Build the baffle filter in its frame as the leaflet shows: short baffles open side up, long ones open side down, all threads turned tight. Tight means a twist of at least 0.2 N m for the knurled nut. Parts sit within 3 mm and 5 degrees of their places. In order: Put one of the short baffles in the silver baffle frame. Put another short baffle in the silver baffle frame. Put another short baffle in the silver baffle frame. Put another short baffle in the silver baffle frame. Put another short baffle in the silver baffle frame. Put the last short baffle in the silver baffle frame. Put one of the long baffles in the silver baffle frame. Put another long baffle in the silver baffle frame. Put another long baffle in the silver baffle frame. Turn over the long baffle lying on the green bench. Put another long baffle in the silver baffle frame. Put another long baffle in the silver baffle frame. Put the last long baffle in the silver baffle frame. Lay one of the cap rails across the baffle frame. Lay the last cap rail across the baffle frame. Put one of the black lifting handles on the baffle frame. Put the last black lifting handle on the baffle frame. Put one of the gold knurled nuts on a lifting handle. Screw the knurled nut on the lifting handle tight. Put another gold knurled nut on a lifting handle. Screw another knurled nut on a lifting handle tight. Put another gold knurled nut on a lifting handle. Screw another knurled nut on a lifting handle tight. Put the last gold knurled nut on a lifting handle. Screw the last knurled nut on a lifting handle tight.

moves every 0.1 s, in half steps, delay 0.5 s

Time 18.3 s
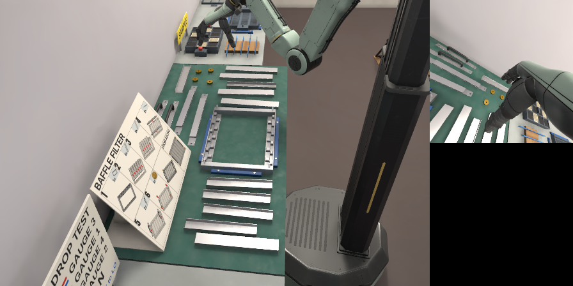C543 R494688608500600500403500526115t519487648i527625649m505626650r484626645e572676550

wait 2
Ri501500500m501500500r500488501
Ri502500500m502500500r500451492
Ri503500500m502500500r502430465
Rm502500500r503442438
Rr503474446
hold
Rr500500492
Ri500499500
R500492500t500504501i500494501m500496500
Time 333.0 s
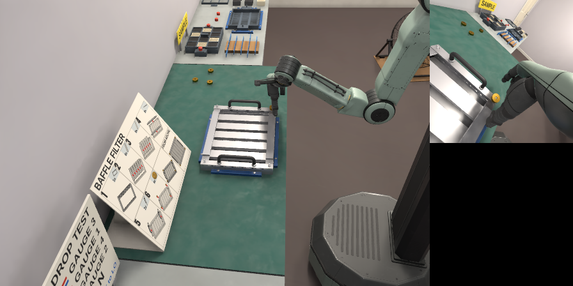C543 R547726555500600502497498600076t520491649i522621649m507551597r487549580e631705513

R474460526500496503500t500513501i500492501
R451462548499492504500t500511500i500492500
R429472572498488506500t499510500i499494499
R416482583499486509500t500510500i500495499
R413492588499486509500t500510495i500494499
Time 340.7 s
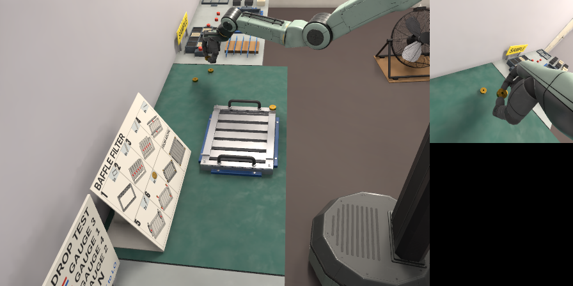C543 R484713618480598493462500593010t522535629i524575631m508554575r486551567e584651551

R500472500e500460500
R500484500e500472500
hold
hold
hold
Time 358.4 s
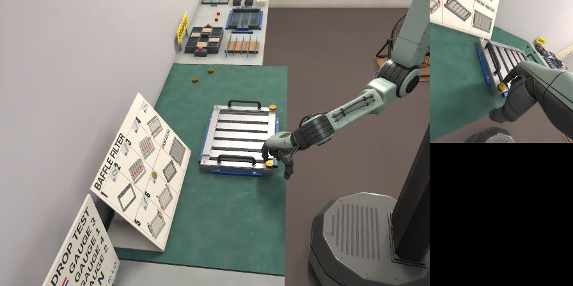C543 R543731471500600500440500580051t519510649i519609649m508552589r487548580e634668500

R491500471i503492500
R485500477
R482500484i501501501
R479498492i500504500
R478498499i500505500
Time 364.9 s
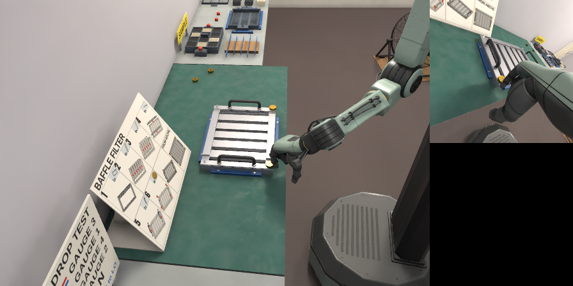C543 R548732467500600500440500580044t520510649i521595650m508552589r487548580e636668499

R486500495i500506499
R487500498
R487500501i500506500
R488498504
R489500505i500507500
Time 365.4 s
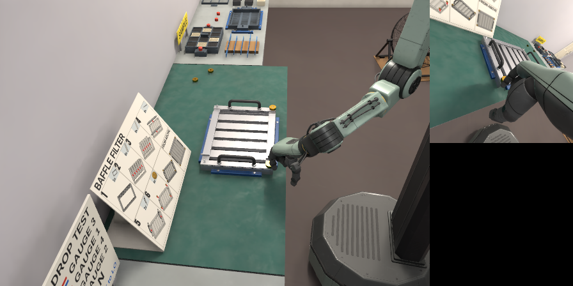C543 R546732464500600500440500580046t519510649i520599651m508552589r487548580e634668497

R488500506
R490500507
R490500510i499509499
R491500513i498509499
R494500513i498506499
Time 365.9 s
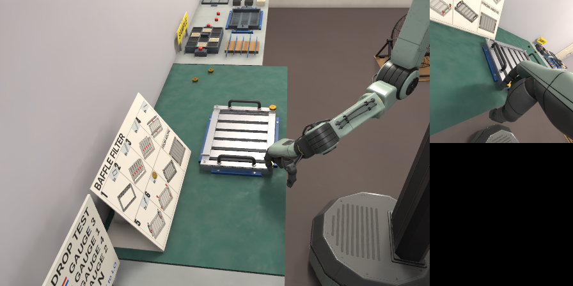C543 R543732463500600500440500580046t519510649i520599650m508552589r487548580e631667496

R496500512i498503499
R498500513i498502500
R501500516i498502500
R504500515i498499500
R504500512i499497500
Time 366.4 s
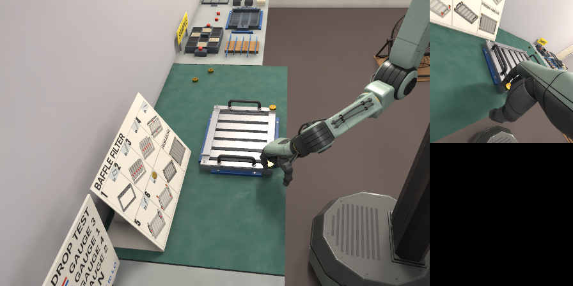C543 R540732464500600500440500580049t519510649i520605650m508552589r487548580e630667496

R505500511i499496500
R507500510i499495500
R511500513i499495500
R512500514i498495500
R515502510i498494500
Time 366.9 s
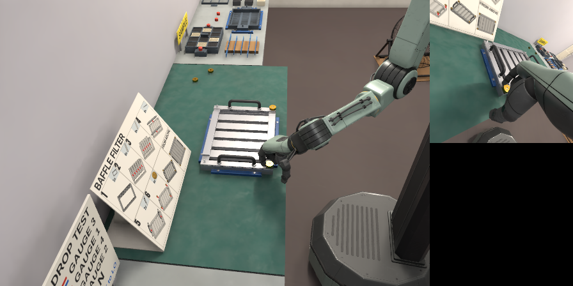C543 R539732468500600500440500580050t519510649i519608650m508552589r487548580e630667497

R517502507
R518500506i498492500
R516500502i500491500
R514502498i500490501
R513502495i501489501
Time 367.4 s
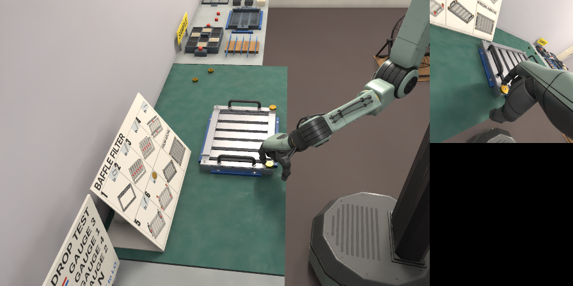C543 R540731470500600500439500579049t520510649i520605650m508552589r487548580e632668499

R515500493i502488501
R513498492i502489500
R510498490i503489500
R508500486
R504500483
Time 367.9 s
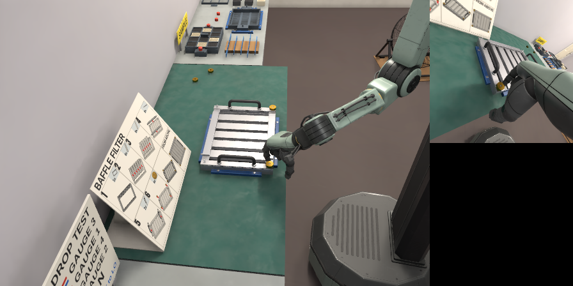C543 R543732472500600500440500580050t520510649i517606649m508552589r487548580e635668500

R505500486i502499500
R504500488i502500500
R501500488i501503500
R498500486i501503500
R496500485i502502500
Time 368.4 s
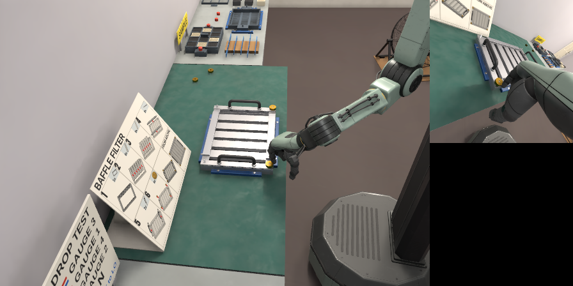C543 R547732471500600500440500580044t520510649i519596650m508552589r487548580e636668501

R494498484i502502501
R492498484
R488498482i504499501
R486498482
R499500502500500500500
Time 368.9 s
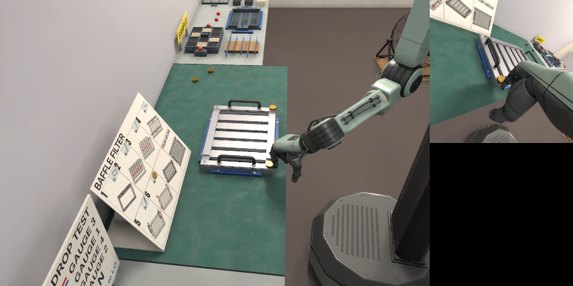C543 R548732468500600500441500580046t520510649i519598650m508552589r487548580e636668500

Ri505498500
hold
hold
hold
Ri502501500
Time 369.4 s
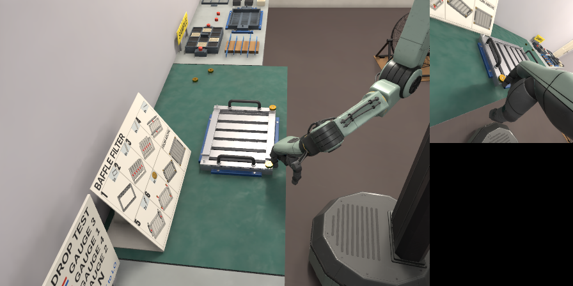C543 R548732466501600501442500581048t519510649i517602650m508552589r487548580e634668498

hold
R497494498
R496488499i501501501
R494484505
R492484514i500504500
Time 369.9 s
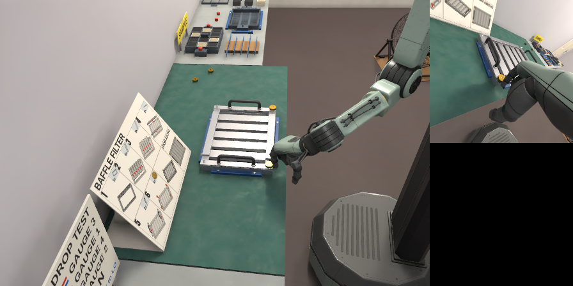C543 R548732467501600501442500582047t519510649i521600650m508552589r487548580e635668498

R490484525i499505500
R488488531
R486492530i498503500
R490496525i499499500
R493498517
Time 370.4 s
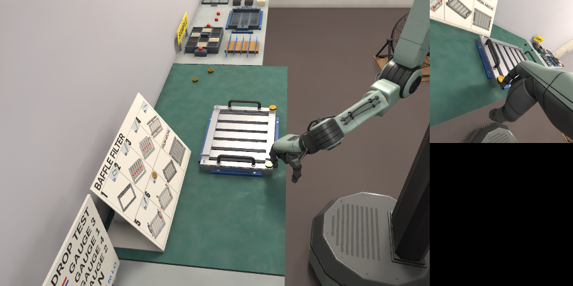C543 R548730467501600501442500581046t520510649i522598651m508552589r487548580e635668499

R497498508
hold
hold
hold
Rt500499500i500502500m500500502
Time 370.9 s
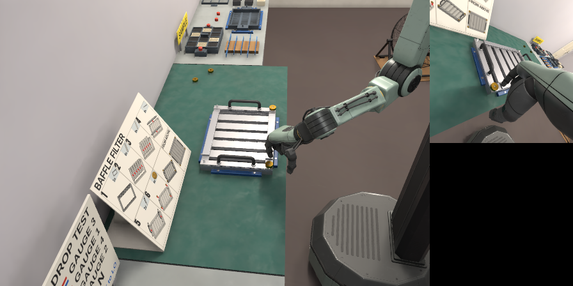C543 R544727474501600500441500581048t519510649i520603650m508552589r487548580e636668501

Rt500493501i503509501m499503519
Rt500485500i506515500m498520543
Rt500480499i509519499m499558554
Rt500484498i508513498m501561537
Ri505508498m502548514
Rm502524501
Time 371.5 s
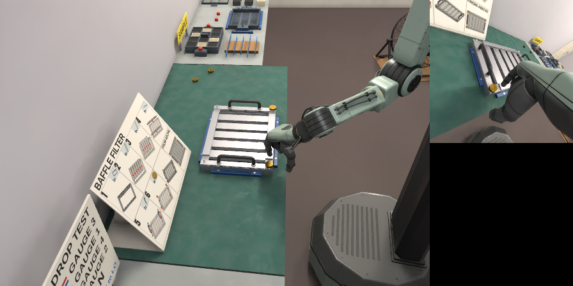C543 R544727475501600501441500581049t519510649i520603651m508552591r487548580e636668501

Ri500501500
Ri500497501m500499500
R496500502t500504501i500491501m500493500
R493500503t500507501i500489501m500490500
R489500502502498501500t500510501i500490500m500490500
